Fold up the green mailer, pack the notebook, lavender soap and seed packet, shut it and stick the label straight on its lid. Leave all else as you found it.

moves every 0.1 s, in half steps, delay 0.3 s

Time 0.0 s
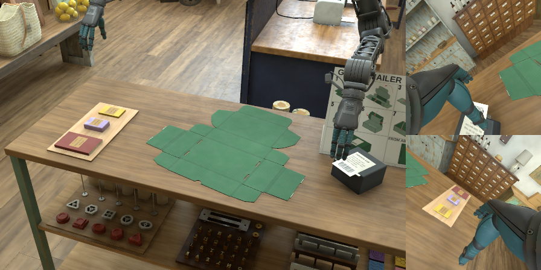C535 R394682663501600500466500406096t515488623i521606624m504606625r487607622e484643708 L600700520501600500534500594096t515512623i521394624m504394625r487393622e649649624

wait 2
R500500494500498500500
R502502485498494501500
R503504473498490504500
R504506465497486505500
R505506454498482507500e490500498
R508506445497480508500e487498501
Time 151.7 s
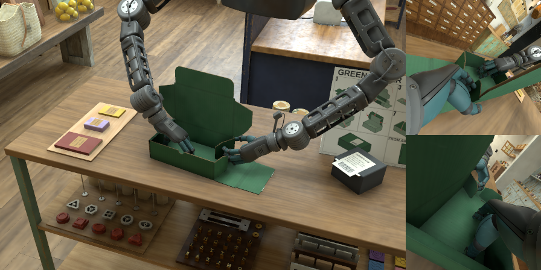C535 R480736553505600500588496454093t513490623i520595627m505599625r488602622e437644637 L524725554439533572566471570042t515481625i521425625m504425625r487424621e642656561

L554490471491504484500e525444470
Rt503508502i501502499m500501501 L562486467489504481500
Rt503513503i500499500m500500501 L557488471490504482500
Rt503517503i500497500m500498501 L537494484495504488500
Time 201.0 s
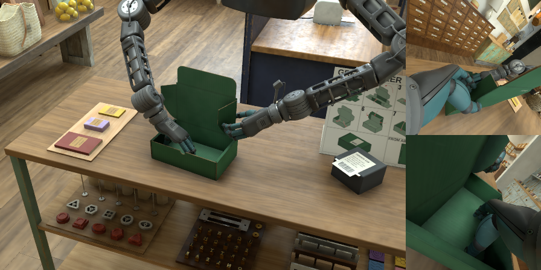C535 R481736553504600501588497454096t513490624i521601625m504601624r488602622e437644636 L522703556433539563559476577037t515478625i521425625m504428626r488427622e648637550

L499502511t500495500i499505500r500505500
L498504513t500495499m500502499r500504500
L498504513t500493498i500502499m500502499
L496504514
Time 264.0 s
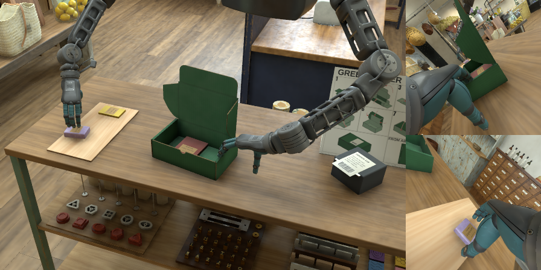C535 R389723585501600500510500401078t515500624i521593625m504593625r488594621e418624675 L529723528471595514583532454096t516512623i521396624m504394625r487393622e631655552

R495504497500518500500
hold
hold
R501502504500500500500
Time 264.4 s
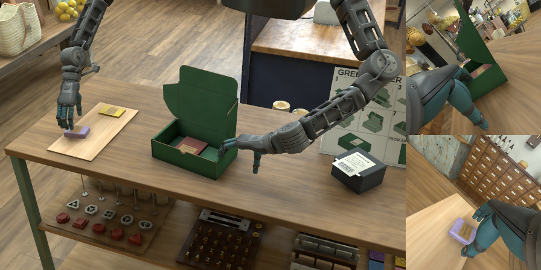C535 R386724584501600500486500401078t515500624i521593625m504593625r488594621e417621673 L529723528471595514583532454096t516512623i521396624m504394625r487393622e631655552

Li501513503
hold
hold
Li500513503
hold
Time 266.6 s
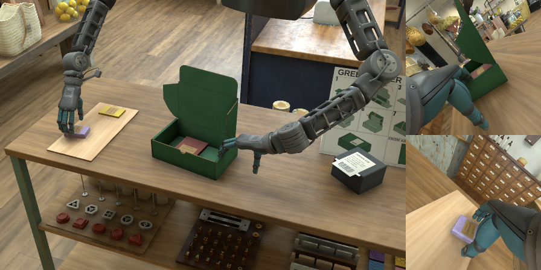C535 R387730584501600500484500401078t515500624i521593625m504593625r488594621e418624672 L529723528471595514583532454096t516512623i521396624m504394625r487393622e631655552

hold
hold
hold
Lm499507502
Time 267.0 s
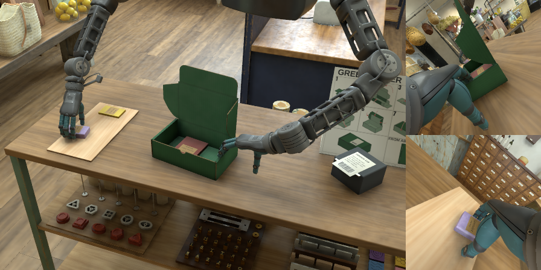C535 R387734584501600500484500401078t515500624i521593625m504593625r488594621e419628670 L529723528471595514583532455096t516512623i521396624m504394625r487393622e631655552

hold
Rt500505500i500495500m500495500r500494500
hold
Rt500505500i500495500m500495500
Rt500505500i500495500m500495500r500495500 Lm500506503
Rt500505500i500495500m500495500r500495500
Ri500495500m500495500r500495500
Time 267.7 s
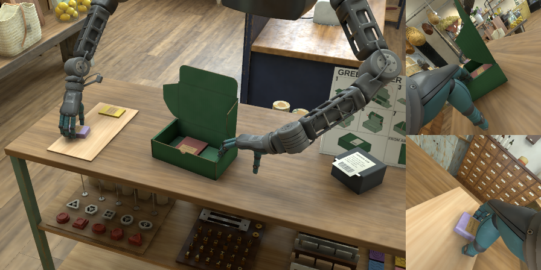C535 R387734584501600500484500401070t515504624i521589625m504589625r488589621e419628670 L529723528471595514583532454096t516512623i521396624m504394625r487393622e631655552

Rt500504500i500495500m500495500r500495500 Lm500507502
Rt500504500i500495500m500495500r500495500
Rt500504500i500495500m500495500r500495500
Rt500504500i500495500m500495500r500495500
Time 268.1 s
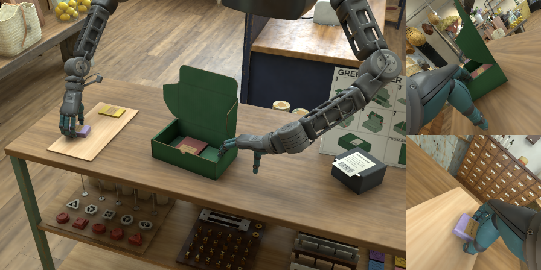C535 R387734584501600500484500401059t515509624i521584625m504584625r488583621e419628670 L529723528471595514583532454096t516512623i521396624m504393626r487393622e631655552

Rt500499500i501500500m500495500r500495500
Rt500505500i500498500m500499500r500499500 Lm499507501
Rt500514498i500494499m500498499r500499500
Rt501523497i499489499m500497499r500498500
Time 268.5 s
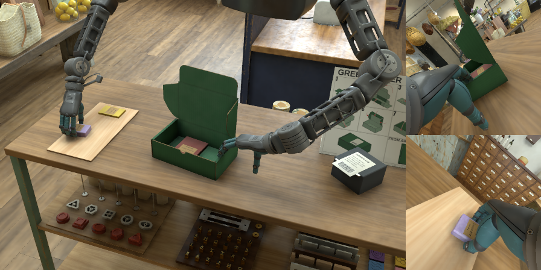C535 R387734584501600500484500401052t515511625i521579625m504579626r488578621e419628670 L529723528471595514583532454096t516512623i521396624m504393626r487393622e631655552

Rm500495499r500498500
Rt500522496i500487498m500492498r500497500
hold
Lm500507502
hold
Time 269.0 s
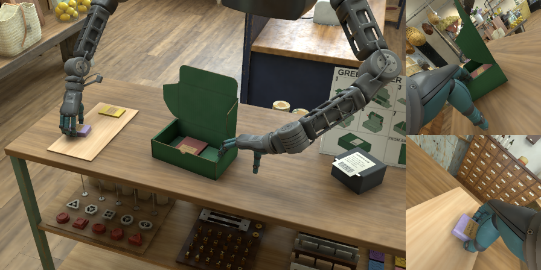C535 R387734584501600500484500401050t516514624i521579625m504579625r488578622e419628670 L529723528471595514583532454096t516512623i521396624m504394625r487393622e631655552

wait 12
Rt499521497m501493499r500497499
hold
hold
hold
hold
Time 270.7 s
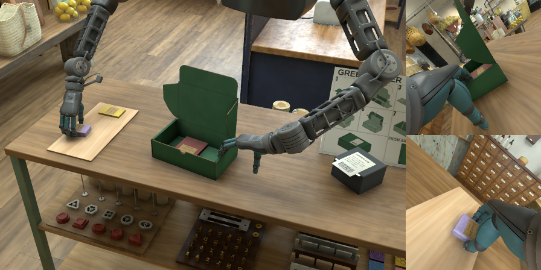C535 R387734584501600500484500401050t516513624i521578625m504578625r487577622e419628670 L529723528471595514583532455096t516512623i521396624m504394625r487393622e631655552

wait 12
R500466503
R501434502
R506424500500498500500 Lm500507502
R520434499502492499500
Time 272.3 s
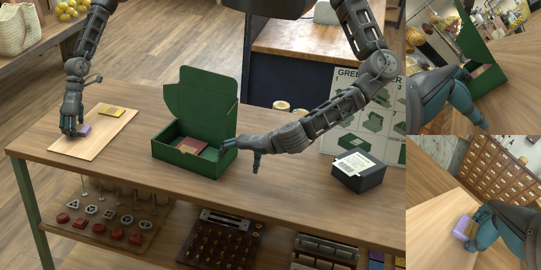C535 R387734584501600500484500401050t515513624i521578625m504578626r487578621e419628670 L529723528471595514583532455096t516512623i521396624m504394625r487393622e631655552

R542450493502484499500
R559466486502478499500
R576482481500470497500
R589490478502464496500
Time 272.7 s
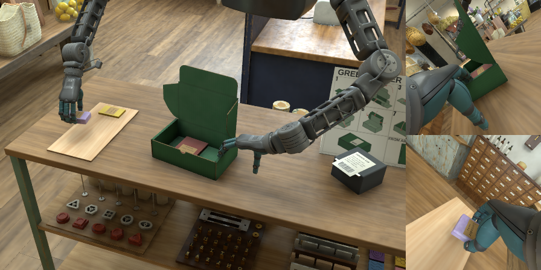C535 R389718583501600500488500401050t515513624i521578625m504578626r487578621e416617674 L529723528471595514583532455096t516512623i521396624m504393625r487393622e631655552

R597496477503462497500
R597496474503462497500e500500476
R595496475502464496500e501500470
R595496475502464496500t501522496r501497500
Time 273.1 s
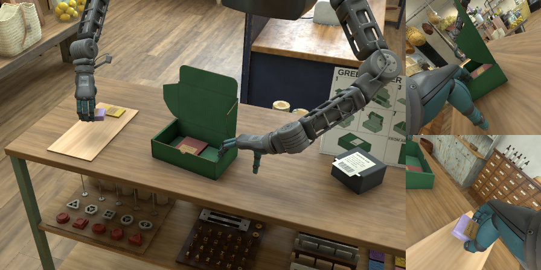C535 R406714579502600501511501401050t515513624i521578625m504578626r487578621e416615675 L529723528471595514583532455096t516512623i521396624m504393625r487393622e631655552

R597496477502462496500
R597498477502462496500
R595496475502462499500
R595496475502462499500
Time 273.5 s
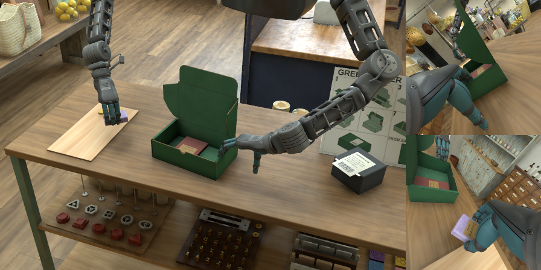C535 R427713573503600503538501408050t515513624i521578625m504578626r488578621e416615669 L529723528471595514583532455096t516512623i521396624m504393625r487393622e631655552

R597496477502464496500
R597496477502464496500
R595496475503462497500
R595500475503464497500
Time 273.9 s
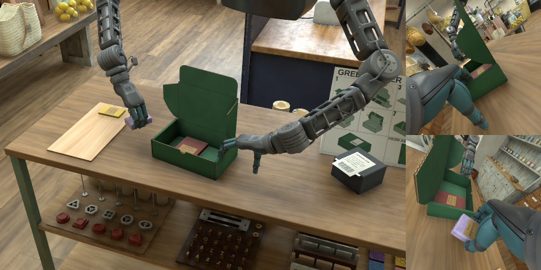C535 R448712567504600505563501422050t515513624i521578625m504578626r488578622e417617660 L529723528471595514583532455096t516512623i521396624m504393625r487393622e631655552

R592510478500470497500
R588526482500476497500
R579546487502486499500
R571560491500494500500
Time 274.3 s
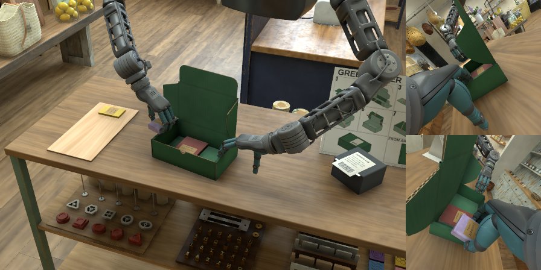C535 R469712562505600507582500442050t515513624i521578625m504578626r488578622e421620647 L529723528471595514583532455096t516512623i521396624m504393625r487393622e631655552

R556564497
R538558501
R520550504498500501500
R508540506497498503500
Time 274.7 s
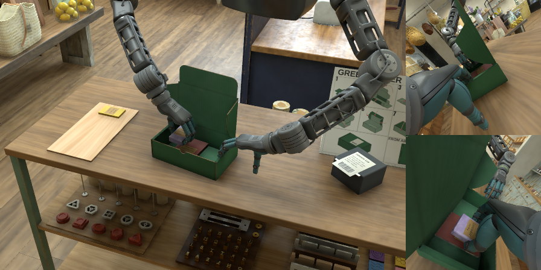C535 R485722559505600508587500450050t515513624i521578625m504578626r488578622e428626636 L529723528471595514583532455096t516512623i521396624m504393625r487393622e631655552

R501524504
R500508503
hold
hold
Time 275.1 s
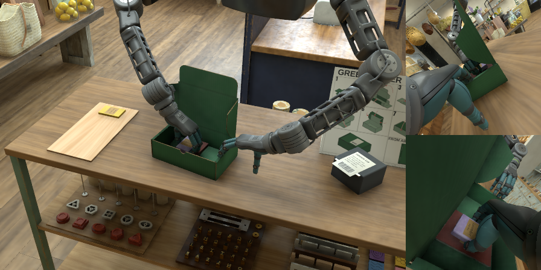C535 R489732559504600507587500451050t515513624i521578625m504578625r488578622e433633633 L529723528471595514583532455096t516512623i521396624m504393625r487393622e631655552

hold
Rt502522497i499489499m499494499 Lm499507502
hold
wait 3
Li500513503
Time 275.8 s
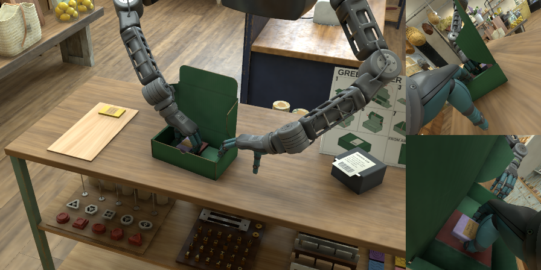C535 R489732559504600506587500451050t516513624i521578625m504578625r488577622e433633633 L529723528471595514583532455096t516512623i521396624m504393625r487393622e631655552

hold
Lm500507502
hold
hold
R498504504500502500500
hold
hold
Rt500522496i500488498m501494499
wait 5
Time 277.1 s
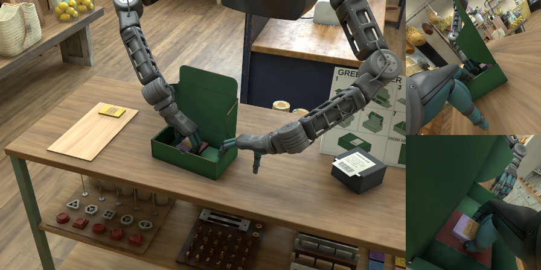C535 R489732559504600505587499450050t516513624i521578625m504578625r488577622e433633633 L529723528471595514583532455096t516512623i521396624m504393625r487393622e631655552

R500500503500500500500
hold
Lm500508501
hold
Rt500519498i500490499m500495499r500497499
R503502503t500508500i500496500m500498500r500499500 Lm500507502
Rt500499500i500501500m500501500r500501500
Rt500498500i500503500m500503500r500503500 Lm500506502
Rt500496500i500505500m500505500r500505500
Rt500487500i500515500m500515500r500515500
Rt500477498i500524499m500524500r500524500
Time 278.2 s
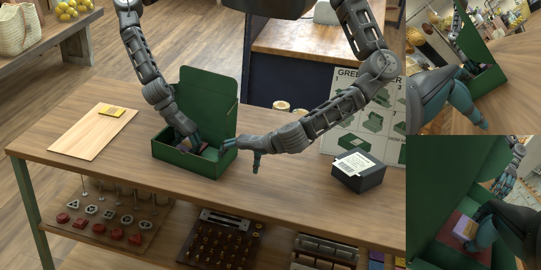C535 R489732559504600505587499450052t516512625i521578626m504578626r488578622e433633633 L529723528471595514583532455096t516512623i521396624m504394625r487393622e631655552

Ri500522498m500522499r500520500
Ri500512498m500514499
Rt499497499r500506500
hold
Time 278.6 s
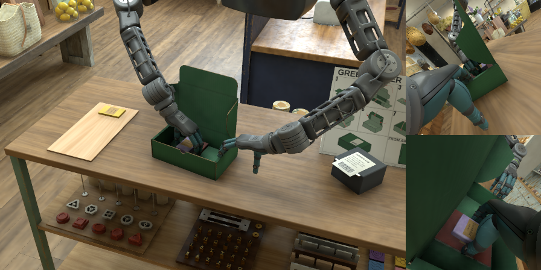C535 R489732559504600505587499450079t516499625i521594626m504593626r488592622e433633633 L529723528471595514583532455096t516512623i521396624m504394625r487393622e631655552

hold
hold
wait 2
Li501513503m500507502
hold
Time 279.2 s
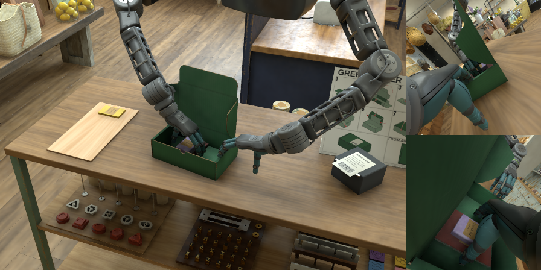C535 R489732559504600505587499450096t515488623i521606624m504606625r488607622e433633633 L529723528471595514583532455096t516512623i521396624m504394625r487393622e631655552

hold
R500498503
R496476501503500500500 Li500513503
R489446499
R483428496500500500500
R477428498
R468440506500500500500 Lm500506502
R455454515498500501500
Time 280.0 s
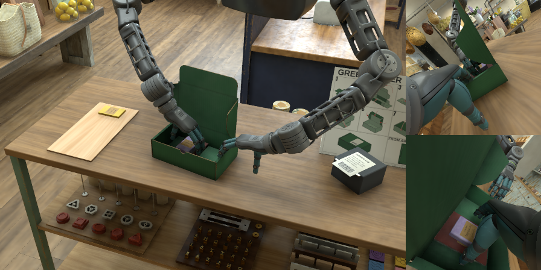C535 R488726558504600506587500450096t515488623i521606624m504606625r488607622e431629633 L529723528471595514583532455096t516512623i521396624m504394625r487393622e631655552

R437472531497500503500
R422488542494500502500
R414500551496498501500
R412508558497498503500
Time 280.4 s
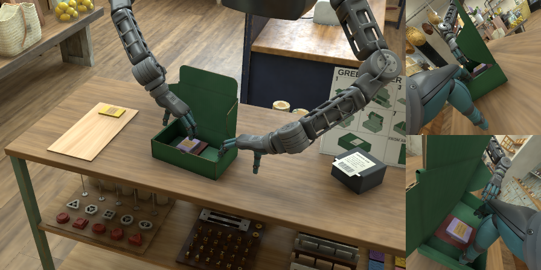C535 R480713559503600505587500450096t515488623i521606624m504607625r488607622e425621639 L529723528471595514583532455096t516512623i521396624m504393625r487393622e631655552

R416514565497498503500
R419516571498496501500 Lm499507502
R422518578500494500500
R427518580500492500500
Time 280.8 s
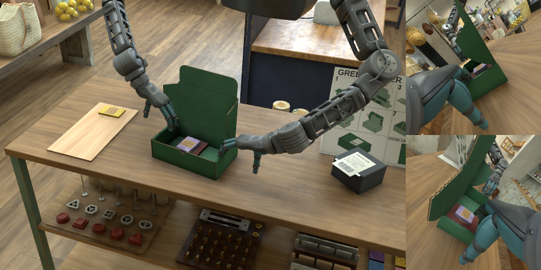C535 R462711569501600501587500451096t515488623i521606624m504607625r488607622e420620653 L529723528471595514583532455096t516512623i521396624m504393625r487393622e632655552

R428518582501492502500
R427518580501494502500 Li500513503
R428520582502494499500
R428520582502492499500
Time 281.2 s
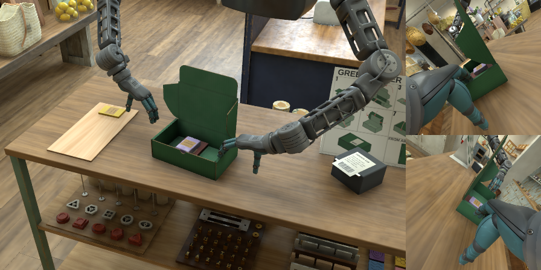C535 R445715584501600500589499455096t515488623i521606624m504607625r488607622e417620669 L529723528471595514583532455096t516512623i521396624m504393625r487393622e632655552

R428518582501492502500 Li500513503
R428518582501494502500 Lm500507502
R428518582501494502500
R431518579502494499500
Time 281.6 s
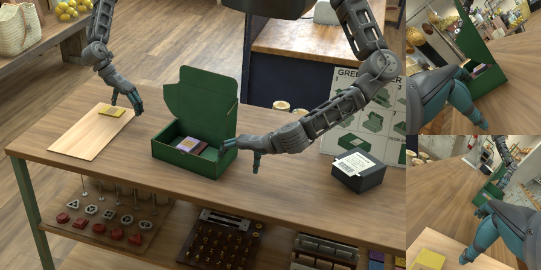C535 R429719601501600500591499460096t515488623i521606624m504607625r488607622e417620681 L529723528471595514583532455096t516512623i521396624m504393625r487393622e632655552

R454512554502494499500e501496507
R482506521
R498502501501500502500
hold
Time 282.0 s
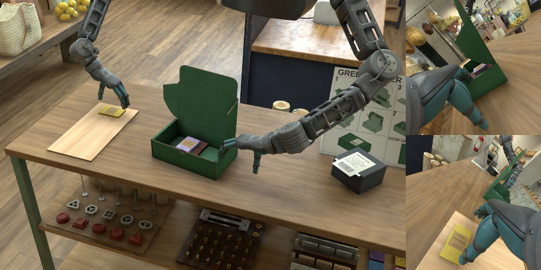C535 R413722618501600500593499464096t515488623i521606624m504607625r488607622e418620688 L529723528471595514583532455096t516512623i521396624m504393625r487393622e632655552

hold
hold
hold
hold
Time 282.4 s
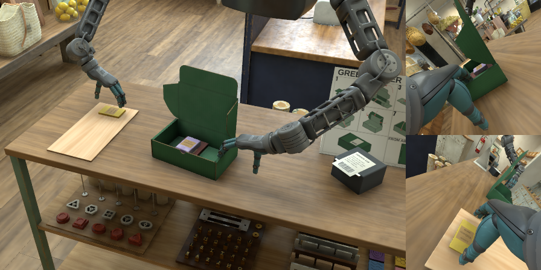C535 R411723620501600500594500465096t515488623i521606624m504607625r488607622e418619687 L529723528471595514583532455096t516512623i521396624m504393625r487393622e631655552

hold
hold
hold
R501500504
hold
hold
hold
hold
Lm500507501
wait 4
Lm500506502
R500512500
R499532498
R497544497500498500500
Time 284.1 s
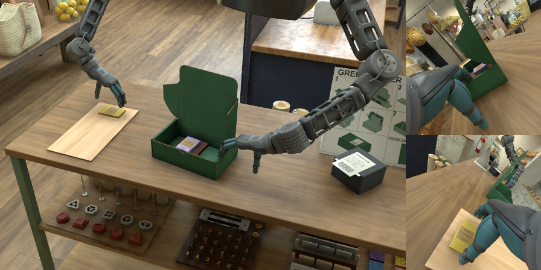C535 R411723621500600501594500465096t515488623i521606624m504607625r488607622e418619688 L529723528471595514583532455096t516512623i521396624m504394625r487393622e631655552

R498542501
R498534501
R500532503
R501524502
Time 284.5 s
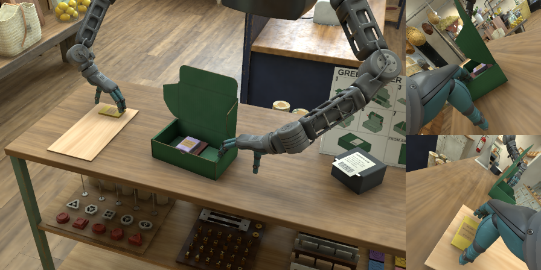C535 R411730620501600500594500466096t515488623i521606624m504607625r488607622e418622684 L529723528471595514583532455096t516512623i521396624m504394625r487393622e631655552

R503512503
hold
Rm499499501
hold
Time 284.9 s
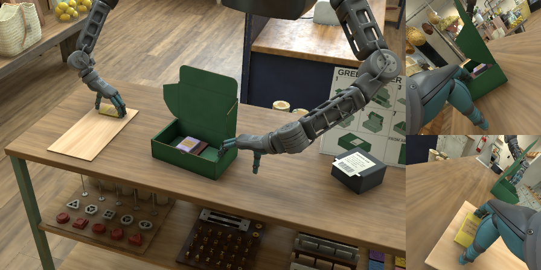C535 R410735620501600500594499466096t515488623i521606624m505607624r488607622e419626681 L528723528471595514583532455096t516512623i521396624m504394625r487393622e631655552

hold
Rm499499502
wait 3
Li501513503m500506502
Rm498499501
hold
hold
Li500513503
hold
hold
Rm498498501
hold
hold
